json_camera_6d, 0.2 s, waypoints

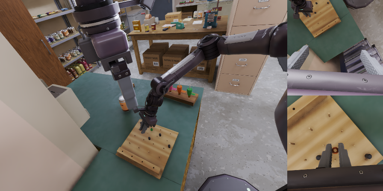R -7 197 739, -30 85 44, -43 -53 73, 13. L -47 -20 291, 17 75 64, 39 55 -74, 110. Base. Camera 677, -17 -75 -64
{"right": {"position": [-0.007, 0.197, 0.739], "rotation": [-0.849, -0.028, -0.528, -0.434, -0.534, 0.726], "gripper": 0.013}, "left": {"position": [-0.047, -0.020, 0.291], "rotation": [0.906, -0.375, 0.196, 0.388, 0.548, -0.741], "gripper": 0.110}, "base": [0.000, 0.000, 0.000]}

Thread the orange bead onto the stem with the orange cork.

{"right": {"position": [0.080, 0.083, 0.772], "rotation": [-0.817, 0.010, -0.576, -0.504, -0.496, 0.707], "gripper": 0.000}, "left": {"position": [-0.045, -0.021, 0.291], "rotation": [0.909, -0.370, 0.191, 0.381, 0.552, -0.742], "gripper": 0.110}, "base": [0.000, 0.000, 0.000]}
